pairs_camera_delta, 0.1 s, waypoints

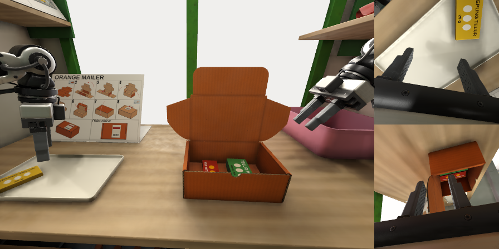R 314 -7 391, -59 74 32, -6 35 -93, 38. L -359 61 372, -13 96 25, -61 -28 74, 76. Base. Head 6 21. Camera 290, 0 -93 -36

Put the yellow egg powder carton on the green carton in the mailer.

R: position x=+0 y=-1 z=+0 rotation rx=+0.4 ry=-0.3 rz=-0.3 | L: position x=-57 y=+13 z=+1 rotation rx=+0.0 ry=-13.3 rz=-4.5 | base forward=+0 left=+0 turn_left=+0.0 | head pan=-0.3 tilt=+0.1
